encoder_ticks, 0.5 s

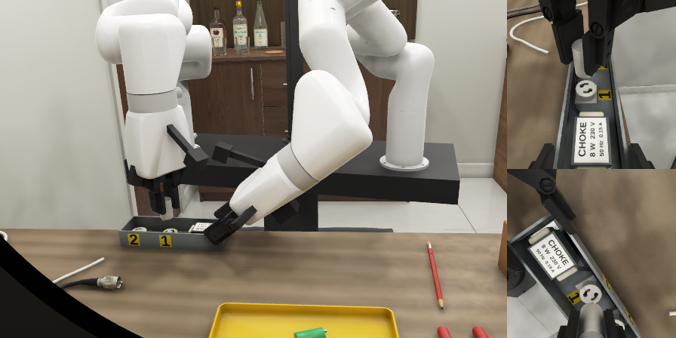R joints 27 55 -4 48 3 77 -41, 691 -38 887, 0 0 -100, 90 -43 0, 19. L joints 42 49 -42 91 93 73 -122, 672 56 838, 10 -78 -62, -99 -13 0, 60. Camera 1359 349 1203, -89 -30 -34, -30 95 -5
2353,2671,2001,2595,2085,2930,1580,19,2525,2609,1568,3084,3110,2880,661,60

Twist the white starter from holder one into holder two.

2372,2626,1901,2684,2168,2894,2158,0,2524,2611,1569,3083,3111,2880,661,40
